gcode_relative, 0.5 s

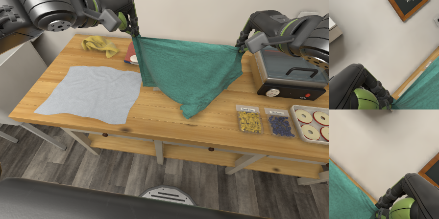R 512 -149 1169, 42 10 -90, 87 22 44, 0, tips 16 41 125, 23 52 126, 8 51 126, -12 47 121, -28 49 109. L 519 156 1185, 41 -17 -90, -84 32 -44, 0, tips 13 -41 125, 21 -46 124, 4 -51 127, -12 -47 122, -28 -49 109. Base. Head 8 56. Camera 106 10 1428, 55 8 -83, 14 -99 0

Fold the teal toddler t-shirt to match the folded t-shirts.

T1 G91 G1 X2.5 Y2.3 Z49.1 A1.3 B-5.8 C0.9 S0.0
T2 G91 G1 X-1.7 Y4.2 Z52.4 A-1.8 B-5.2 C-1.0 S0.0
